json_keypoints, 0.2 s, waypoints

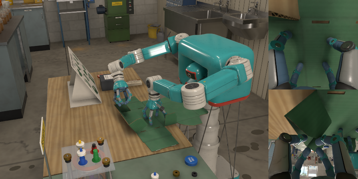R 543 -10 92, 2 65 -76, -75 51 42, 30, tips 0 -26 120, 15 0 116, 0 17 117, -17 0 117. L 407 80 14, 1 -1 -100, 67 74 0, 80, tips 0 47 123, 67 0 122, 0 -46 122, -42 0 123. Base. Camera 899 1222 777, -29 -86 -43, -94 34 -3
{"right": {"points": [539.9, -87.8, 182.9, 561.5, -22.5, 81.5, 523.9, 3.1, 102.2], "thumb": [0.0, -26.4, 119.8], "index": [15.4, 0.0, 115.8], "middle": [0.0, 17.0, 116.6], "ring": [-17.2, 0.0, 116.8]}, "left": {"points": [405.4, 81.9, 134.2, 440.2, 117.1, 14.1, 373.1, 43.3, 14.4], "thumb": [0.0, 47.4, 122.7], "index": [66.6, 0.0, 122.3], "middle": [0.0, -45.8, 122.3], "ring": [-41.6, 0.0, 122.7]}, "base": [0.0, 0.0, 0.000]}

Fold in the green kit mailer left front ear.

{"right": {"points": [525.7, -96.4, 175.3, 562.7, -42.2, 64.7, 493.2, 5.0, 103.3], "thumb": [0.0, -42.7, 123.1], "index": [48.4, 0.0, 123.3], "middle": [0.0, 42.6, 123.1], "ring": [-42.5, 0.0, 123.1]}, "left": {"points": [403.3, 84.1, 122.2, 422.4, 103.6, 2.3, 386.0, 63.6, 2.2], "thumb": [0.0, 29.0, 120.1], "index": [28.9, 0.0, 122.2], "middle": [0.0, -20.6, 118.1], "ring": [-20.3, 0.0, 117.9]}}
